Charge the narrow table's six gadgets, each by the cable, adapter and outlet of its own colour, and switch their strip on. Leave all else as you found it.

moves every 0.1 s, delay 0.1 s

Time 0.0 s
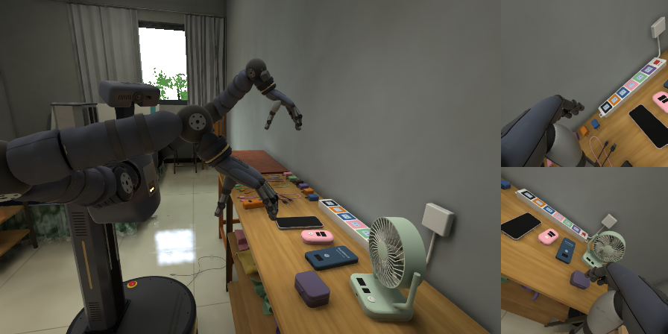C516 R498562379500600500600500508096t515488623i521606624m504606625r487607622l472604602e403530344 L531526481500600500400500492096t515512623i521394624m504394625r487393622l472396602e460519531

hold
R500498500 L500498500
R500495500e500495500 L500495500e500495500
R500489500e500489500 L500489500e500489501
R499484501e500484500 L500484501e501484501
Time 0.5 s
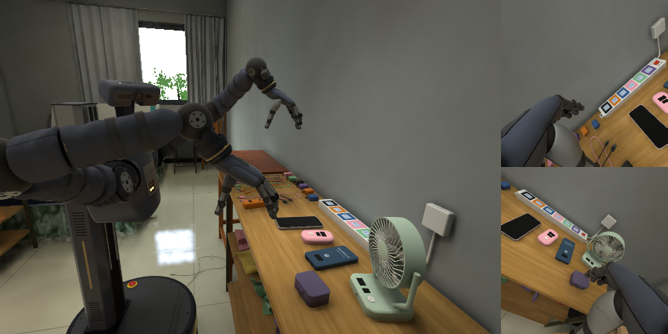C516 R499559379500600500600500508096t515488623i521606624m504606625r487607622l472604602e403528345 L531524481500600500400500492096t515512623i521394624m504394625r487393622l472396602e460517530

R499480501e500480500 L499480501e500480500
R500476500e500478501 L499476500e499478498
R500474500e500477501 L500474500e498477496
R500476500e500478501 L500476500e499478497
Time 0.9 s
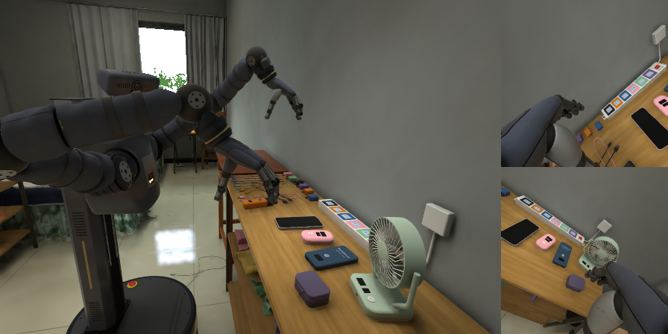C516 R498551379500600500600500508096t515488623i521606624m504606625r487607622l472604602e403521345 L531515481500600500400500492096t515512623i521394624m504394625r487393622l472396602e460510530

R500480500e500480500 L500480500e500479500
R500480500e500480500 L500480500e500480501
R500479500e500479500 L500479500e500479500
R500478500e500479500 L500478500e500479500
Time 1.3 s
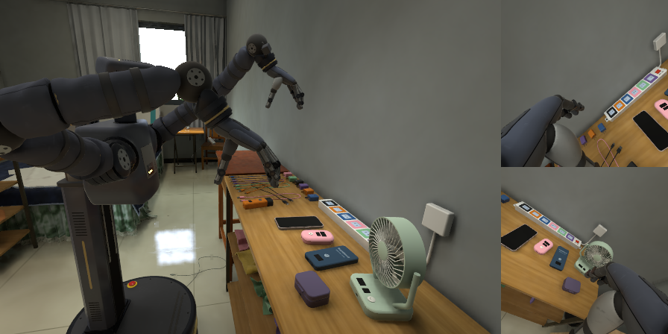C516 R498540379500600500600500508096t515488623i521606624m504606625r487607622l472604602e403509345 L531505481500600500400500492096t515512623i521394624m504394625r487393622l472396602e459499529

R500478500e500478500 L500478500e500478500
R500478500e500478500 L500478500e500478500
R500480501e500479500 L500479501e500479501
R500480501e500480500 L500479501e500480501
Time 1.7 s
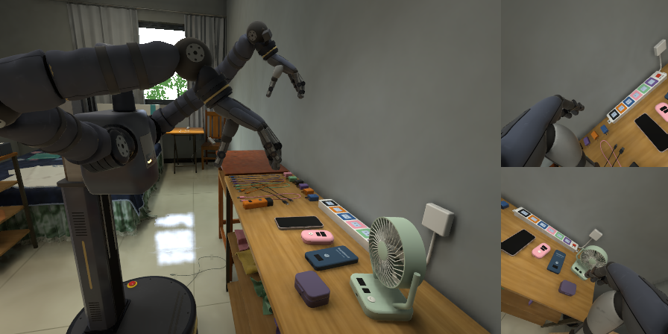C516 R498532379500600500600500508096t515488623i521606624m504606625r487607622l472604602e403502345 L531496481500600500400500492096t515512623i521394624m504394625r487393622l472396602e459491529

R500479500e500479500 L500479500e500479500
R500478500e500479500 L499479500e500479500
R499480500e500480500 L499481500e501480501
R499480500e500480500 L500480501e500480501
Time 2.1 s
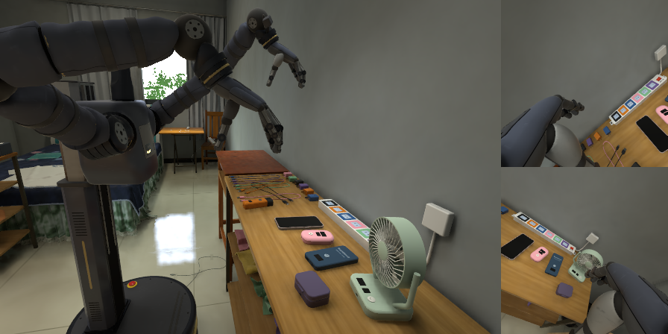C516 R498523379500600500600500508096t515488623i521606624m504606625r487607622l472604602e403493345 L531487481500600500400500492096t515512623i521394624m504394625r487393622l472396602e459482529

R500479500e500479500 L500479500e500479500
R500479500e500479500 L500479500e500479500
R500479500e500479500 L500479500e500480500
R500480500e500480500 L500480500e500480500
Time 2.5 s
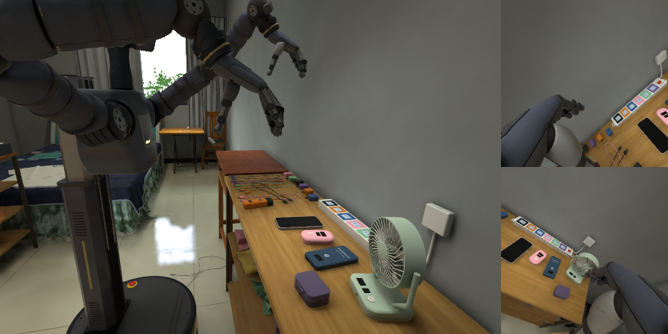C516 R498513379500600500600500508096t515488623i521606624m504606625r487607622l472604602e403482345 L531477481500600500400500492096t515512623i521394624m504394625r487393622l472396602e459471529

R500482501e500481499 L500482500e501481502
R500487501e500483498 L500486500e502483506
R500492500 L500492501e502489505
hold
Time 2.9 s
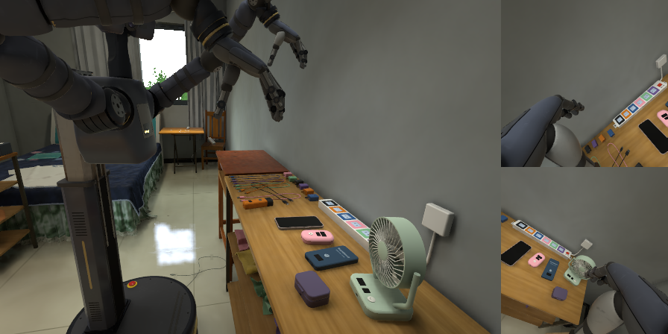C516 R498508379500600500600500508096t515488623i521606624m504606625r487607622l472604602e403476345 L531471481500600500400500492096t515512623i521394624m504394625r487393622l472396602e460465530

R500499500
L500499500
hold
hold
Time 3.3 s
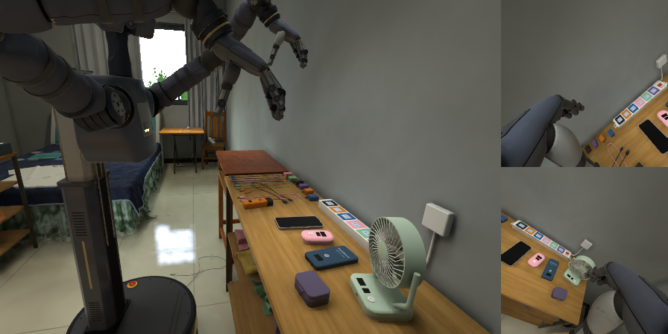C516 R499507379500600500600500508096t515488623i521606624m504606625r487607622l472604602e403475344 L531472481500600500400500492096t515512623i521394624m504394625r487393622l472396602e460465531

R499503504500494500500 L493507511500506500500
R499507507500488500500 L487516522500512500500
R499509510500484500500 L483523531500516500500
R498509512500483500500 L481525534500518500500
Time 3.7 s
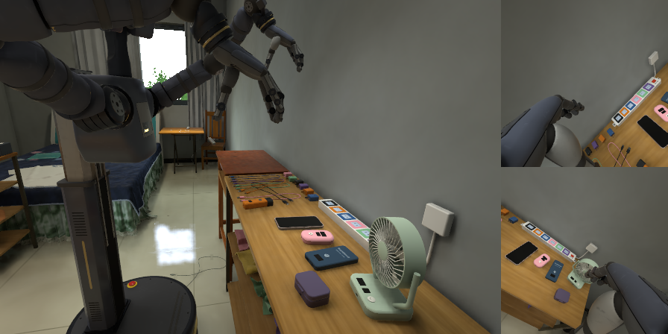C516 R498509381500600500598500520096t515488623i521606624m504606625r487607622l472604602e403478343 L527476487500600500400500503096t515512623i521394624m504394625r487393622l472396602e461467541

R497511510500482500500 L479526535499518501500
R497511509500481500500 L478526533499518501500
R498511509500481500500 L479526533500519501500e488526549
R498511510500482500500 L480525534500519501500
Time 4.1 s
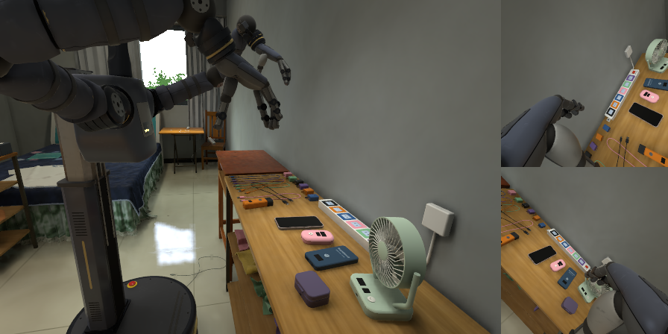C516 R497515386500600500587500549096t515488623i521606624m504606625r487607622l472604602e407487340 L517489503500600500406501534096t515512623i521394624m504394625r487393622l472396602e458482571

R498511510500482500500 L480525535500518501500
R498511510500482500500 L479526534500518500500
R498511510500482500500 L479526533500519500500
R498511509500481500500 L480526533500519501500
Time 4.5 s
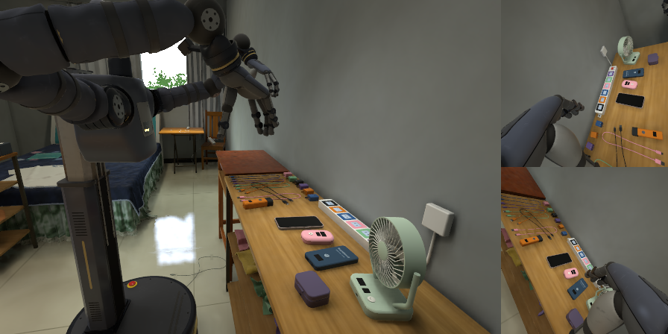C516 R496519390500600500573500568096t515488623i521606624m504606625r487607622l472604602e410489340 L509498516501600500416501555096t515512623i521394624m504394625r487393622l472396602e452491584

R498510509500481500500 L480525533500518501500
R498511510500482500500 L480525534500518501500
R498511510500482500500 L480526534500519500500
R498511510501482500500 L479526534500519500500
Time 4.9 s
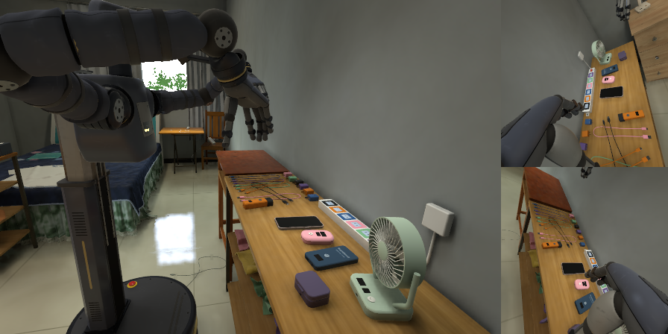C516 R495524394500600500549500587096t515488623i521606624m504606625r487607622l472604602e415488341 L500511532500600500437501578096t515512623i521394624m504394625r487393622l472396602e439505599

R498511510501481500500 L479526533500518500500
R498511510500481500500 L480526533500518501500e471512518
R498511510500482500500 L480526534501519501500
R499511509500482500500 L480525534500519500500
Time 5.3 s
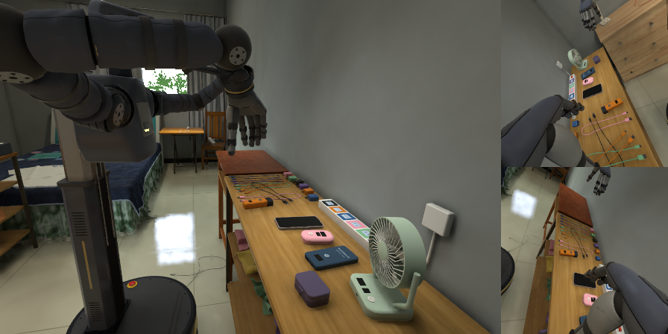C516 R494529399500600500523500597096t515488623i521606624m504606625r487607622l472604602e420485343 L491522546500600500461500592096t515512623i521394624m504394625r487393622l472396602e425511607

R498511509500482500500 L480525533500519500500
R498511510500482500500 L480525533500518500500
R499509508500485500500 L483521528500515500500
R499507506500488500500 L487516521500512501500
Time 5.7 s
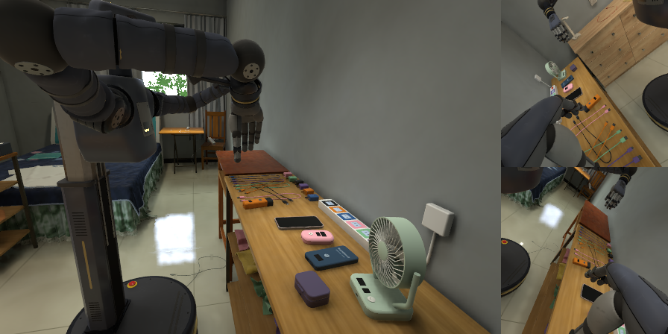C516 R494533402500600500500500600096t515488623i521606624m504606625r487607622l472604602e425482345 L483532558501600499483501599096t515512623i521394624m504394625r487393622l472396602e417514610

R499504503 L493509511501507501500
R499502500500498500500
hold
hold
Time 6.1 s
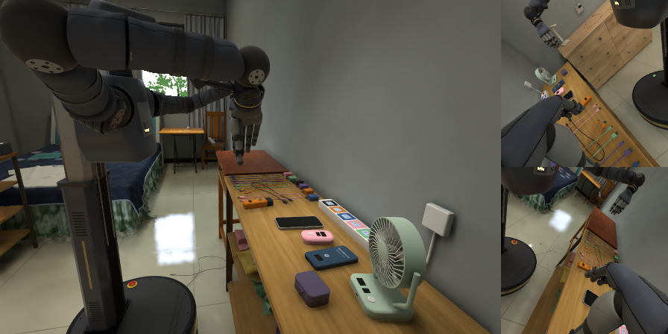C516 R494535403500600500492500600096t515488623i521606624m504606625r487607622l472604602e428481347 L480535563500600500492500600096t515512623i521394624m504394625r487393622l472396602e413515611

B501500500
B509500500
B522500500
L503501500 B537500501
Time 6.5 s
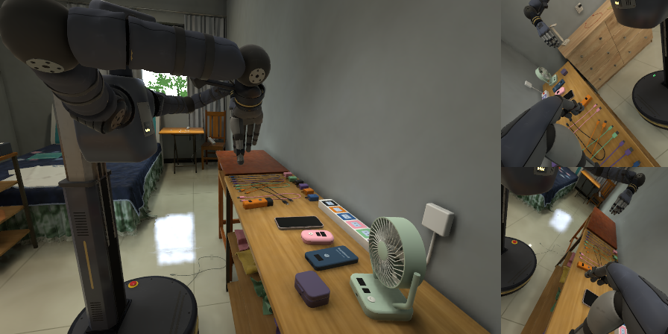C516 R495534403501600500492500600096t515488623i521606624m504606625r487607622l472604602e429482347 L482534563500600500492500600096t515512623i521394624m504394625r487393622l472396602e415515611

B549500501
B556500501
B556500501
B550500501
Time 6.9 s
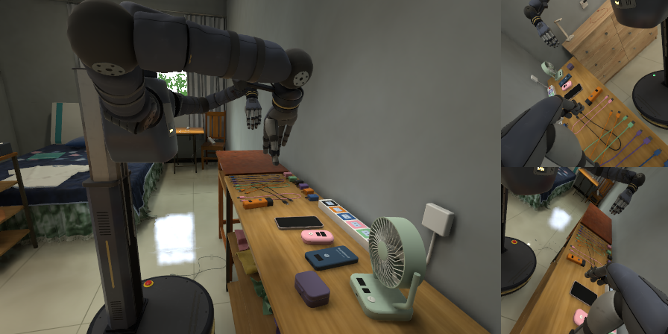C516 R518535405500600500492500600096t515488623i521606624m504606625r487607622l472604602e449482349 L504535565500600500491500600096t515512623i521394624m504394625r487393622l472396602e433515613

B540500501
R497498500 B526500500
B510500502
B501500512
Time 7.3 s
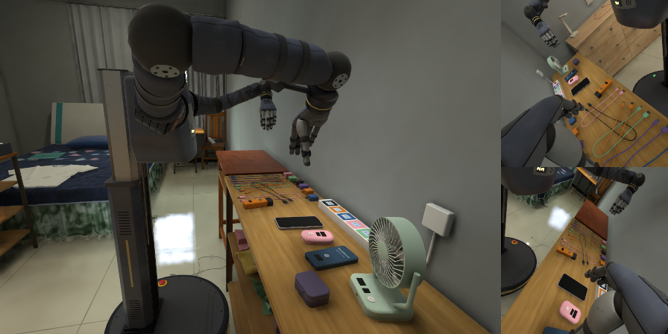C516 R533535407500600500491500600096t515488623i521606624m504606625r487607622l472604602e467481350 L520535566499600500491500600096t515512623i521394624m504394625r487393622l472396602e451515614

B499500529
L497499502 B499500541
B500500540
R502501502 B500500526
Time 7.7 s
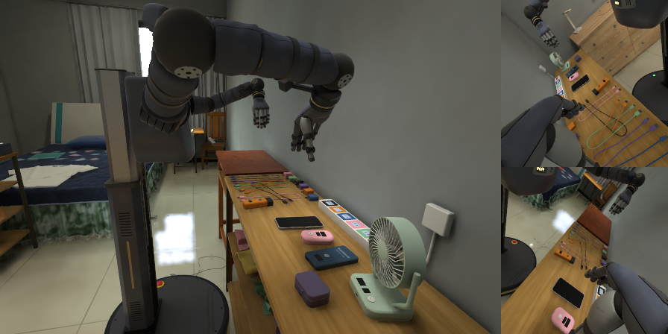C516 R537535417500600500483500598096t515488623i521606624m504606625r487607622l472604602e476481354 L509535575500600500483500598096t515512623i521394624m504394625r487393622l472396602e441515616

hold
R499500497 L500499496
hold
hold
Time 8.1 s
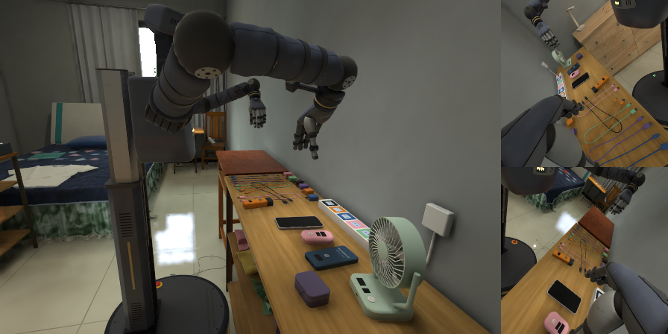C516 R539535421500600500480500598096t515488623i521606624m504606625r487607622l472604602e482481357 L507535577500600500480500598096t515512623i521394624m504394625r487393622l472396602e434515617

L500500502
hold
hold
hold
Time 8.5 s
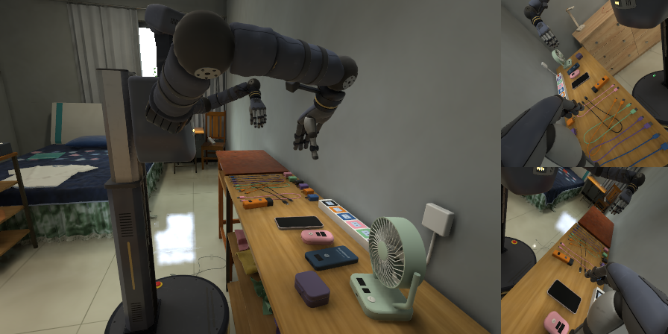C516 R539535421500600500480500598096t515488623i521606624m504606625r487607622l472604602e481481357 L507535577500600500480500598096t515512623i521394624m504394625r487393622l472396602e435515617

hold
hold
Lm500501500
Li498500500m500515500r500508501l500501501
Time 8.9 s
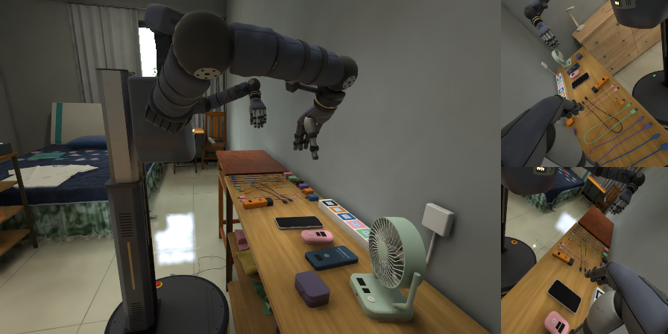C516 R539535421500600500480500598096t515488623i521606624m504606625r487607622l472604602e481481357 L507535577500600500480500598096t515512623i521394624m504394625r487393622l472396602e435515617

Li496500500m500547485r500538496l502520507
Li495500500m501556465r502563471l505552499
Lm502544453r502555450l507563472
Li498500500m502519463r502529451l505543453
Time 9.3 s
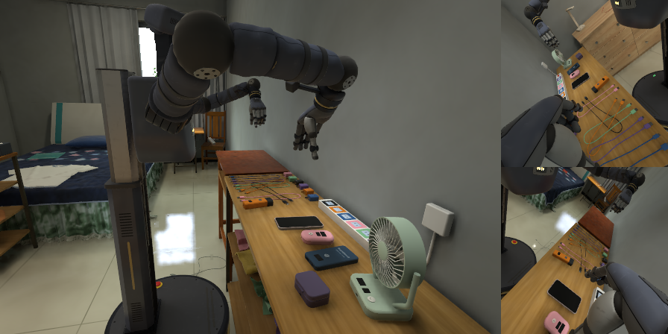C516 R539535421500600500480500598096t515488623i521606624m504606625r487607622l472604602e481481357 L507535577500600500480500598074t515512623i516395624m505451594r489454596l476446602e435515617

Lr501506474l502516460
Ll500500483
Lm500500498r501500498l501500497
Rm500499500 Lm500500499r500500498l501500498
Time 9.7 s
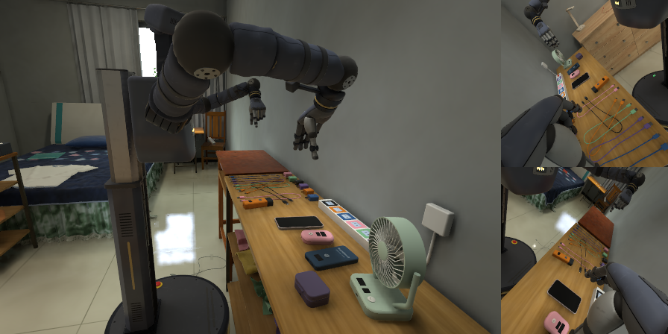C516 R539535421500600500480500598096t515488623i521606624m504606625r487607622l472604602e481481357 L507535577500600500480500598072t515512623i516395624m506456575r490460569l479461563e434515617

Ri498500500m500485500r500492501l500499501
Ri496500500m500453485r500462496l502480507 Lr500500498
Ri495500500m501444465r502437471l505448499 Lr500500498l500500498
Ri496500500m502456453r502445450l507437472
Rm502481463r502471450l505456452
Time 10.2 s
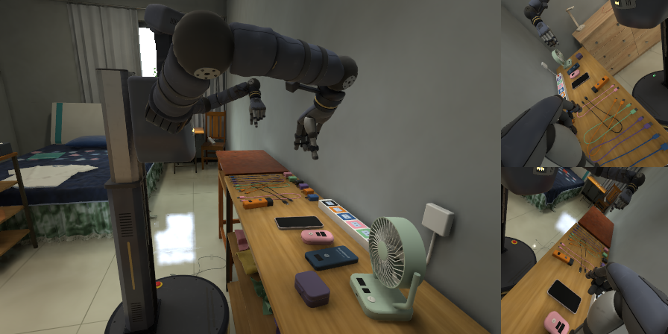C516 R539535421500600500480500598077t515488623i517605624m505554603r488555608l475568608e481481357 L507535577500600500480500598072t515512623i516395624m506456574r490460567l479461560e435515617

Rr501494471l502485459
Rl500500480
Rr501501497
R496503503500503500500m500500499l501500498 L506505496500500498500t500492501i499508501
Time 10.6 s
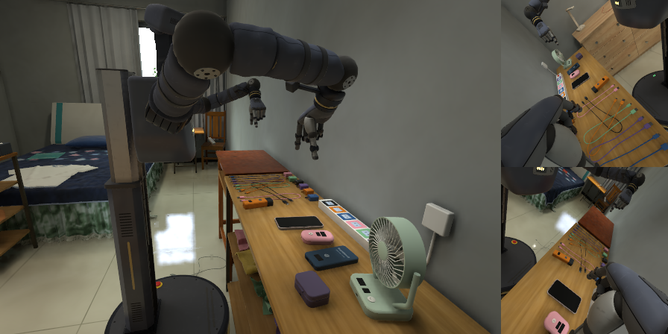C516 R539535421500600500480500598072t515488623i515605624m506544575r490540567l478539561e481481357 L507535577500600500480500598072t515512623i516395624m506456574r490460566l479461560e435515617

R490507510500508500500 L516515490500501496500t500488501i499511501
R484511516500512500500 L525524484501502494500t500488501i500512501
R480514519500515500500 L531530480501502492500t500487500i500513500
R480514518500515500500 L534532478501501491500t500487500i500513500
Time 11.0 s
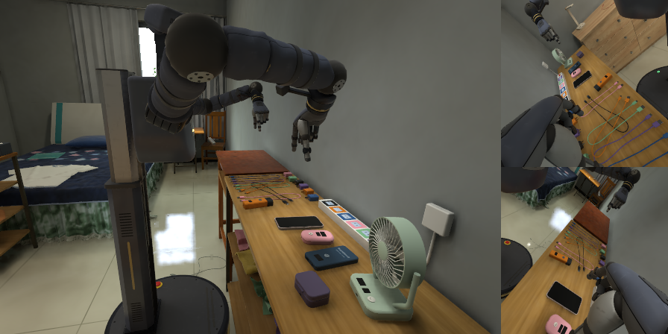C516 R534538426500600500493500600072t515488623i515605624m506544574r491541566l479539560e477484354 L515542573506600501482500598054t515500624i515407625m506456574r490460566l479461560e440519616

R483511516501513500500 L535533478501501491500t500487500i500513500
R489507511501509500500 L535533479501502490500t500493500i500507500
R495504505 L535533479501502490500t500487499i501513499m500500499r500499499l500499499
R499501501 L535533478501501490500t500499500i500503500m500501500r500499500l500499500
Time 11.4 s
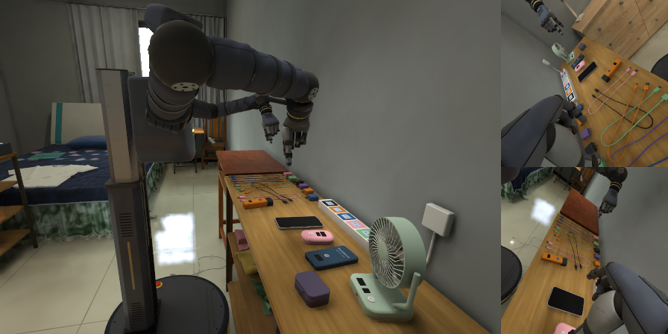C516 R528543431500600500509500600072t515488623i515605624m506544574r491541566l479539560e474487352 L531556564519598502484501599034t515487624i515421625m506456574r490460566l479461560e450526612

L535533478501501491500t500498500i500502500m500501500e522516487
L535532478501502491500t501492499i501509499m500500499r500500499l501500500e522515486
L535532479502502490500t502473494i503527493m500500497r500500497l500500498
L535533479502501490500t500495500i500504500m500499500r500501500l500501500
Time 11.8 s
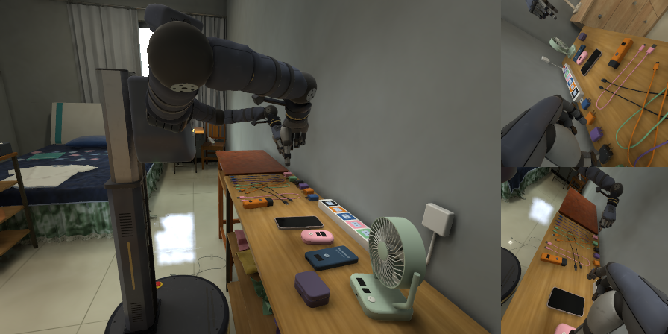C516 R528543431500600500509500600072t515488623i515605624m506544574r491541566l479539560e473487352 L546570554532595503487501599021t516480624i516430625m506457573r490460566l479461560e460533606

L535533479501501490500t499508501i499489502r500500501
L534533479501502491500i498481504
L533533479502502491500m500500501
L528530483502501492500
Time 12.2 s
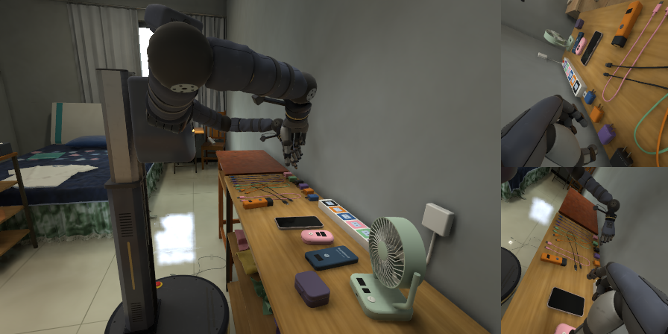C516 R528543432500600500509500600072t515488623i515605624m506544574r491541566l479539560e473487352 L560582547542590504489501599023t515479624i516427625m506456574r490460566l478461560e467540599

L518527489501500495500
L508519496500500497500
L502508499
hold
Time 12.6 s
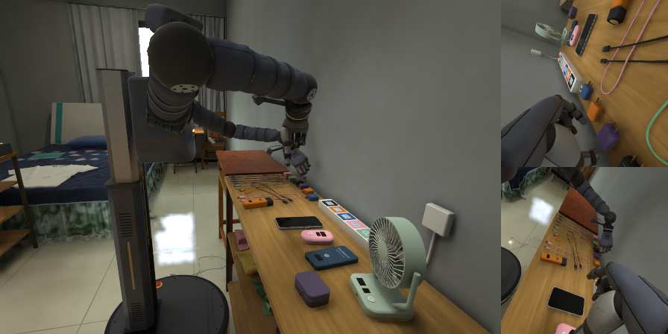C516 R528543431500600500509500600072t515488623i515605624m506544574r491541566l479539560e473487352 L568594542549587505490500599027t515483624i515424626m506456574r490460566l478461560e472546592

L500499500
hold
L500507500500499500500
L501520500500497500500e499505497
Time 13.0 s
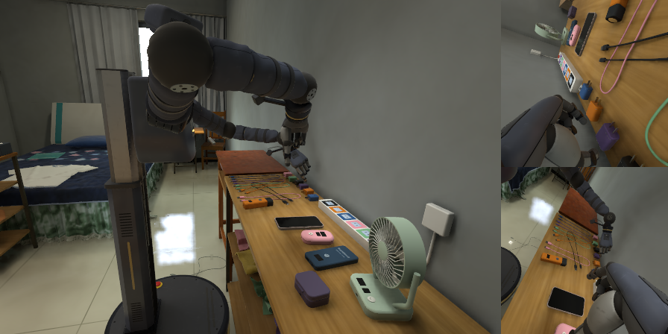C516 R528543431500600500509500600072t515488623i515605624m506544574r491541566l479539560e473487352 L569594541550587505490500599027t515483624i515424626m506456574r490460566l478461560e472546592

L501527499500497500500
L500525500
L499517500
hold
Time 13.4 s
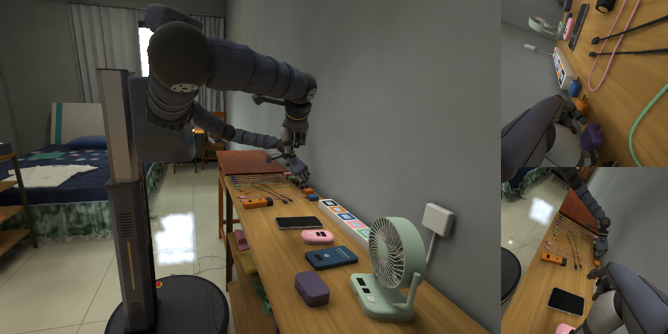C516 R528543431500600500509500600072t515488623i515605624m506544574r491541566l479539560e474487352 L569604541549587507487500599027t515483624i515424626m506456574r490460566l478461560e472549590

L500501500
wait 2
Rt500508501i500487501 Lt500495500i500505500
Rt500512501i500483501
Rt500512501i500485501 Lt500495500i500506500
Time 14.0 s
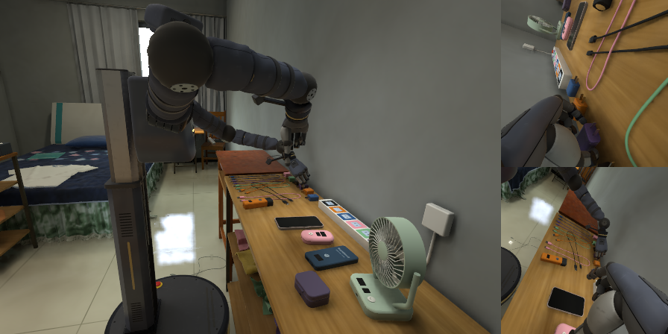C516 R528543431500600500509500600069t515489623i515603625m506544574r491541566l479539560e474487352 L569605541550587506487500599026t515482624i515425626m506456574r490460566l478461560e471550589

Rt500513500i500487500 Lt500496500i500506500
Rt500513500i500487500 Lt500497500i500506500
Rt500513500 Lt500501500i500501499
Rt500511500 Lt501492499i501509498m500500499r500500499l501499499
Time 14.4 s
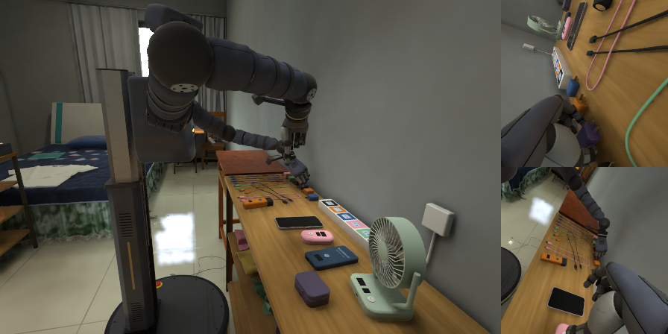C516 R528543431500600500509500600039t515508624i515580625m506544574r491541566l479539560e474487352 L569605541550587506487500599019t515478624i515431626m506456574r490460566l478461560e471550589

Rt500503500i500497500 Lt501483496i502516495m500500497r500500497l501499497
Rt500508499i500490499m500500498r499500498l500501498 Lt502476493i503522493
Rt500502500i499500500m500499500r499500500l500501500 Lm500500497r500500497
Rt500508499i500493499m500500499r500500499l500500499 Li503522493m500500497r500500497l500500498
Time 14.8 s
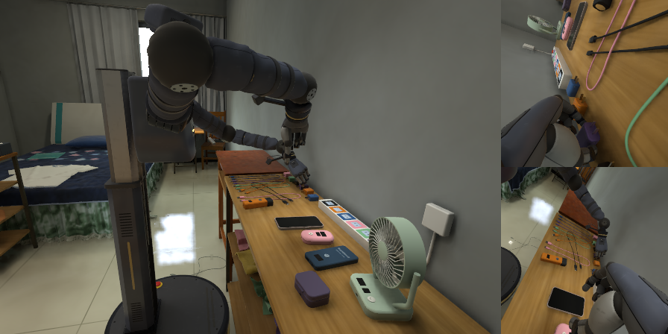C516 R528543431500600500509500600029t515515624i515575625m506544574r490541566l479539559e474487352 L569605541550587506487500599017t515476624i516433625m506456572r490460564l479460557e471550589

Rt500499501i500505501m500500501r500500501l500499501 Lt502478494m500500497l500500498
R508502505500501501500t500499500 L500494499m500500497r500500497l500500498
R521505516500502503500 L500485499m500500497r500500497l501499498
R534508526500503504500t500499500 L499478492500501497500
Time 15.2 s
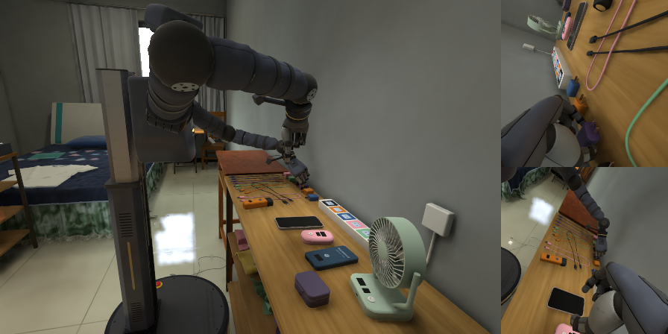C516 R529543432500600500510500600025t515518624i515575625m506544574r490540566l479539559e475485353 L569604541549587506487500599016t515476624i516433625m506456568r490460561l479460555e472550589

R542510533501504504500 L497476479498504492500m500500497r500499497l500499498
R544510535502504504500 L495477466497506488500
R544510534502505505500 L493479458497507486500m500500497l500500498
R544510534501505505500e544507539 L492481453498508485500e499505497
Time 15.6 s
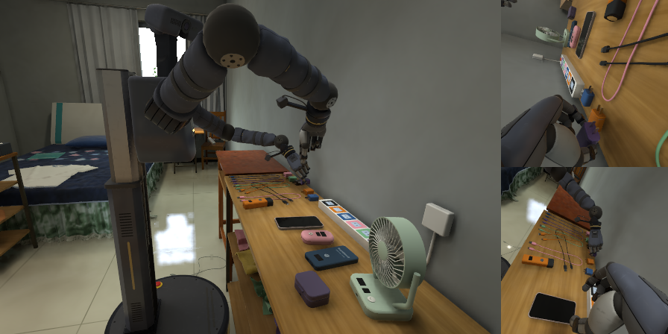C516 R547547447492600501515500599027t515517624i515576626m506544574r490541566l478539560e498476373 L568593531561580501493504600016t515476624i516433625m506456565r490459557l479459552e470550591

R545510535501505505500e542517538 L493482453498508484500m500499498r499499499l500499499
R541510532501504504500e535521534 L493482454498507484500
R534508526501503503500 L493483453498507485500
R523505517501503502500 L493483452498507485500r500498499
